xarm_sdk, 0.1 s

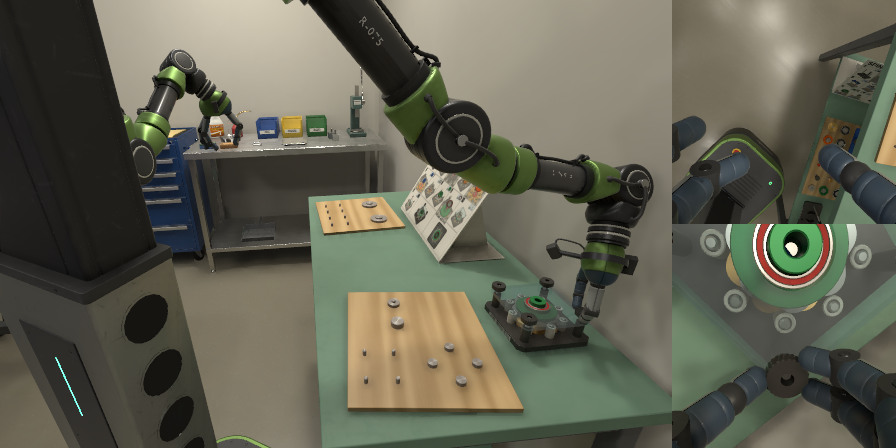R 349 -691 76, 11 -1 -99, 99 -8 11, 19, tips 0 -18 145, 12 18 146, -12 18 146. L 512 279 307, 18 3 -98, 66 -75 10, 57, tips 0 31 145, 12 -57 147, -12 -29 147. Base. Camera -345 -508 515, 82 40 -41, 42 -91 -3
right.set_servo_cartesian([349.4, -691.2, 76.0, 173.8, 0.2, 85.3])
right.set_gripper_position(129)
right.move_thumb(0.0, -18.5, 145.5)
right.move_index(11.5, 17.7, 146.4)
right.move_middle(-11.5, 17.9, 146.4)
left.set_servo_cartesian([512.2, 278.7, 307.5, 174.4, -8.7, 42.1])
left.set_gripper_position(386)
left.move_thumb(0.0, 31.0, 145.5)
left.move_index(11.5, -57.4, 146.9)
left.move_middle(-11.5, -29.4, 146.9)
base.move(0.0, 0.0, 0.0)

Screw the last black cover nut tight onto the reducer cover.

right.set_servo_cartesian([350.0, -691.3, 77.2, 173.8, 0.1, 87.1])
right.set_gripper_position(27)
right.move_thumb(0.0, -12.0, 143.5)
right.move_index(11.5, 13.2, 144.9)
right.move_middle(-11.5, 13.4, 144.9)
left.set_servo_cartesian([512.4, 278.8, 307.3, 174.4, -8.6, 42.1])
left.move_thumb(0.0, 31.2, 145.5)
left.move_index(11.5, -57.4, 147.0)
left.move_middle(-11.5, -29.9, 146.8)
base.move(0.0, -0.1, 0.0)
